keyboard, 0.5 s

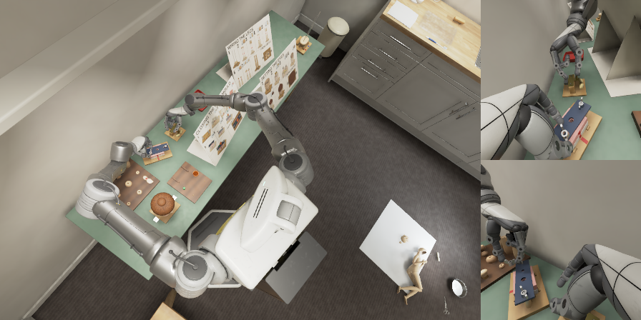R -142 1284 635, -16 80 -58, -96 0 27, 10, tips 15 32 134, 17 69 135, 7 47 80, -11 44 71. L -237 1284 496, 28 95 -11, -10 -8 -99, 18, tips 15 -27 134, 16 -74 135, 7 -48 68, -11 -46 61. Base. Camera 2151, 18 92 35, 98 -19 0

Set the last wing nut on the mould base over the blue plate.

L> a29 f14 w8 i1 e7 x15 thumb 1 0 0
